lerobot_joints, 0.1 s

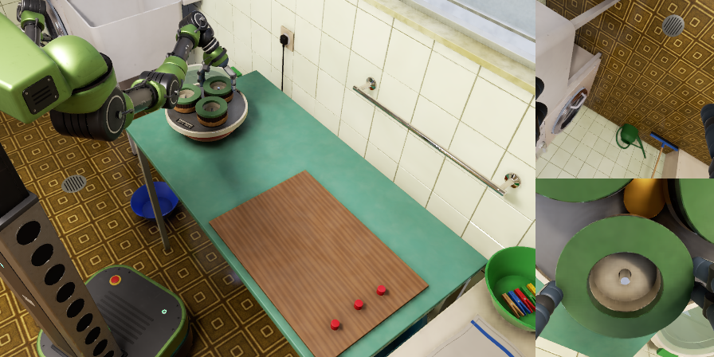R joints -21 55 44 -40 -100 -92, 731 -42 965, 0 0 -100, -27 96 0, 103, tips 0 -60 145, 12 59 146, -12 60 147. L joints 41 36 77 -30 -114 -46, 532 686 953, 33 34 -88, -94 6 -33, 126, tips 0 75 145, 12 -74 147, -12 -74 147. Torso joints 614. Base. Camera -372 -949 1981, 58 36 -73, 53 -85 0
{"right_j1.pos": -21.2, "right_j2.pos": 55.3, "right_j3.pos": 43.9, "right_j4.pos": -40.3, "right_j5.pos": -100.3, "right_j6.pos": -91.7, "right_grip.pos": 81, "right_thumb_x.pos": 0.0, "right_thumb_y.pos": -60.0, "right_thumb_z.pos": 145.3, "right_index_x.pos": 11.5, "right_index_y.pos": 59.3, "right_index_z.pos": 146.1, "right_middle_x.pos": -11.5, "right_middle_y.pos": 60.1, "right_middle_z.pos": 146.5, "left_j1.pos": 41.0, "left_j2.pos": 36.3, "left_j3.pos": 76.7, "left_j4.pos": -29.9, "left_j5.pos": -113.8, "left_j6.pos": -46.0, "left_grip.pos": 100, "left_thumb_x.pos": 0.0, "left_thumb_y.pos": 75.2, "left_thumb_z.pos": 145.4, "left_index_x.pos": 11.5, "left_index_y.pos": -74.1, "left_index_z.pos": 146.5, "left_middle_x.pos": -11.5, "left_middle_y.pos": -74.1, "left_middle_z.pos": 146.5, "t1.pos": 613.9, "forward.pos": 0.0, "left.pos": 0.0, "turn_left.pos": 0.0}

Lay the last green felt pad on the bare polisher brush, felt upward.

{"right_j1.pos": -21.2, "right_j2.pos": 55.3, "right_j3.pos": 43.8, "right_j4.pos": -40.3, "right_j5.pos": -100.3, "right_j6.pos": -91.6, "right_grip.pos": 87, "right_thumb_x.pos": 0.0, "right_thumb_y.pos": -64.0, "right_thumb_z.pos": 145.1, "right_index_x.pos": 11.5, "right_index_y.pos": 63.5, "right_index_z.pos": 146.1, "right_middle_x.pos": -11.5, "right_middle_y.pos": 64.2, "right_middle_z.pos": 146.5, "left_j1.pos": 41.0, "left_j2.pos": 36.3, "left_j3.pos": 76.7, "left_j4.pos": -30.0, "left_j5.pos": -113.8, "left_j6.pos": -46.0, "left_grip.pos": 100, "left_thumb_x.pos": 0.0, "left_thumb_y.pos": 75.2, "left_thumb_z.pos": 145.4, "left_index_x.pos": 11.5, "left_index_y.pos": -74.1, "left_index_z.pos": 146.5, "left_middle_x.pos": -11.5, "left_middle_y.pos": -74.1, "left_middle_z.pos": 146.5, "t1.pos": 613.9, "forward.pos": 0.0, "left.pos": 0.1, "turn_left.pos": 0.0}
